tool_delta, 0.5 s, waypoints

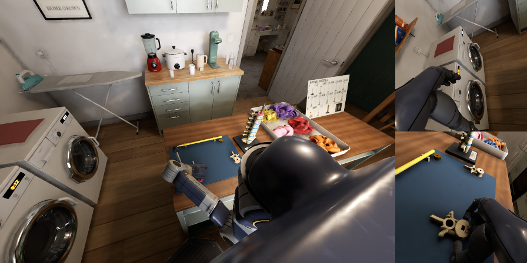R -10 673 365, -7 96 28, 96 -1 27, 27, tips 16 17 107, 16 76 108, 6 43 74, -10 40 66, -22 39 59. L -564 263 48, 0 100 0, 64 0 -76, 96, tips 15 12 123, 21 -106 124, 4 -106 125, -13 -107 122, -28 -104 102. Base. Head -40 45. Camera 1536, 0 70 71, 100 0 0

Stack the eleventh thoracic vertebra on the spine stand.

R499500502500500500487t501511500i500495500m500500500r500500500l500499499 L500500500 B500500500 E500500
